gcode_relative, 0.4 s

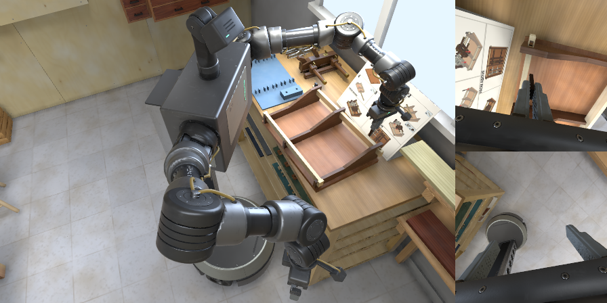R 419 -438 341, 0 0 -100, 0 -100 0, 110. L 620 271 204, -5 4 -100, -74 -67 1, 7. Base. Camera 393 -713 1216, -25 56 -79, 95 30 -9

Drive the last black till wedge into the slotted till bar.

T2 G91 G1 X43.7 Y-31.9 Z-11.6 A0.1 B0.0 C0.6 S0.0
